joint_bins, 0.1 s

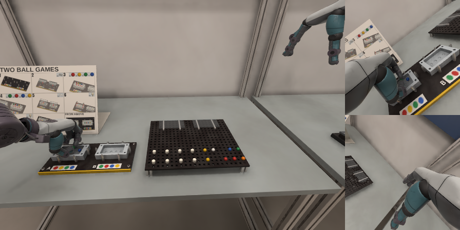R joints 41 90 32 94 90 -89 4, 602 -676 1138, 0 0 -100, 100 0 0, 119, tips 21 -14 152, 30 130 154, 6 130 155. L joints 122 52 -90 108 62 -49 37, 811 124 833, 12 -8 -99, -86 49 -14, 0, tips 24 -45 133, 27 -71 135, 9 -54 85. Torso joints 273. Base. Head -23 31. Camera 263 -35 1244, 79 -34 -52, -39 -92 0

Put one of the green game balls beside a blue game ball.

128 128 128 128 128 128 128 255 128 128 128 128 128 128 128 128 128 128 128 128 128 129 127 128 0 128 128 128 128 128 128 128 128 128 128 128 128 128 128 128
